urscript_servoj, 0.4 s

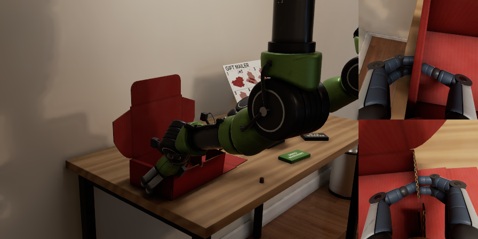R joints -6 -5 76 62 -44 39, 553 -108 40, 71 3 -70, 5 -100 0, 0, tips 0 -7 128, 12 7 129, -12 7 130. L joints -11 -10 81 46 -36 64, 501 127 16, 60 13 -79, 13 -99 -7, 5, tips 0 12 126, 12 -10 130, -12 -10 130. Torso joints 777. Base. Camera -264 811 501, 67 -69 -27, -72 -70 1
servoj([-0.1098, -0.0819, 1.3258, 1.0830, -0.7593, 0.6801]) # right
rq_move(255) # right
set_thumb([0.000, -0.007, 0.128]) # right
set_index([0.012, 0.007, 0.129]) # right
set_middle([-0.012, 0.007, 0.130]) # right
servoj([-0.1866, -0.1746, 1.4188, 0.7996, -0.6359, 1.1126]) # left
rq_move(245) # left
set_thumb([0.000, 0.012, 0.126]) # left
set_index([0.012, -0.010, 0.130]) # left
set_middle([-0.012, -0.010, 0.130]) # left
set_torso([0.777])
set_base([0.000, 0.000, 0.0000])

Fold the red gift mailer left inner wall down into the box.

servoj([-0.1066, -0.0756, 1.3125, 1.0882, -0.7637, 0.6792]) # right
rq_move(254) # right
set_thumb([0.000, 0.006, 0.120]) # right
set_index([0.012, -0.007, 0.120]) # right
set_middle([-0.012, -0.010, 0.115]) # right
servoj([-0.2125, -0.1458, 1.4191, 0.6393, -0.6885, 1.3031]) # left
rq_move(255) # left
set_thumb([0.000, 0.004, 0.121]) # left
set_index([0.012, 0.002, 0.123]) # left
set_middle([-0.012, 0.002, 0.123]) # left
set_base([0.000, 0.000, -0.0002])
